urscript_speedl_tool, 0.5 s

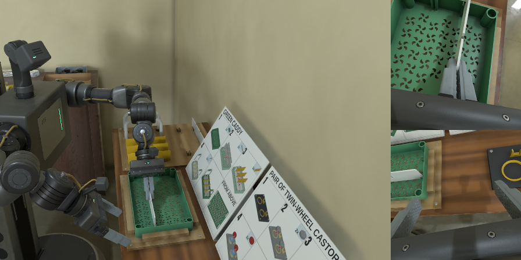R -174 655 774, 67 70 25, 35 0 -94, 110. L -127 742 1025, 15 76 -63, -97 0 -23, 2. Base. Camera 1606, 1 44 90, 100 -3 0

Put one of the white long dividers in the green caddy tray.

speedl(in_tool([0.000, 0.000, 0.000, 0.00, 0.00, 0.00]), a=5) # right
rq_move(0) # right
speedl(in_tool([-0.021, -0.001, 0.027, 0.00, 0.00, 0.00]), a=5) # left
rq_move(255) # left
set_base([0.000, 0.000, 0.000])
